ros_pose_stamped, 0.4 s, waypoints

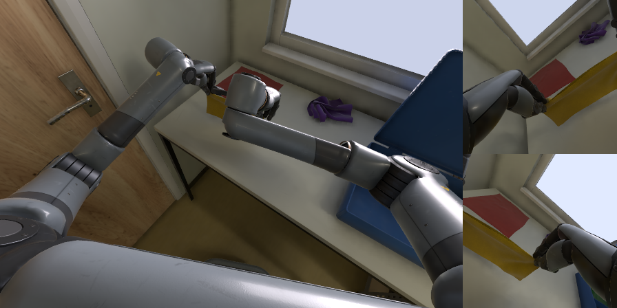R 583 -2 950, 14 -7 -99, 89 -44 15, 0, tips 15 40 124, 24 51 125, 6 53 125, -13 48 121. L 675 188 945, 13 -7 -99, -88 44 -15, 0, tips 16 -39 124, 24 -52 125, 6 -53 125, -13 -48 121. Base. Head 10 56. Camera 120 12 1396, 55 10 -83, 17 -99 0
right_pose: {position: {x: 0.5831, y: -0.0023, z: 0.9496}, orientation: {x: 0.847, y: 0.527, z: 0.041, w: 0.065}}
right_gripper: {position: 0.0000}
right_thumb: {thumb_x: 0.0149, thumb_y: 0.0397, thumb_z: 0.1237}
right_index: {index_x: 0.0238, index_y: 0.0509, index_z: 0.1250}
right_middle: {middle_x: 0.0056, middle_y: 0.0534, middle_z: 0.1251}
right_ring: {ring_x: -0.0127, ring_y: 0.0481, ring_z: 0.1213}
left_pose: {position: {x: 0.6748, y: 0.1878, z: 0.9452}, orientation: {x: -0.524, y: 0.849, z: -0.063, w: 0.037}}
left_gripper: {position: 0.0000}
left_thumb: {thumb_x: 0.0157, thumb_y: -0.0386, thumb_z: 0.1243}
left_index: {index_x: 0.0239, index_y: -0.0515, index_z: 0.1253}
left_middle: {middle_x: 0.0056, middle_y: -0.0532, middle_z: 0.1253}
left_ring: {ring_x: -0.0126, ring_y: -0.0479, ring_z: 0.1208}
base: {forward: 0.0000, left: 0.0000, turn_left: 0.000}
head: {pan: 0.173, tilt: 0.978}

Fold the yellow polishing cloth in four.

right_pose: {position: {x: 0.5789, y: -0.0444, z: 0.9501}, orientation: {x: 0.845, y: 0.526, z: 0.049, w: 0.082}}
right_thumb: {thumb_x: 0.0204, thumb_y: 0.0674, thumb_z: 0.1119}
right_index: {index_x: 0.0228, index_y: 0.0353, index_z: 0.1182}
right_middle: {middle_x: 0.0056, middle_y: 0.0443, middle_z: 0.1207}
right_ring: {ring_x: -0.0123, ring_y: 0.0490, ring_z: 0.1213}
left_pose: {position: {x: 0.6701, y: 0.1449, z: 0.9461}, orientation: {x: -0.523, y: 0.847, z: -0.079, w: 0.046}}
left_thumb: {thumb_x: 0.0207, thumb_y: -0.0677, thumb_z: 0.1116}
left_index: {index_x: 0.0229, index_y: -0.0338, index_z: 0.1183}
left_middle: {middle_x: 0.0056, middle_y: -0.0442, middle_z: 0.1210}
left_ring: {ring_x: -0.0131, ring_y: -0.0478, ring_z: 0.1208}
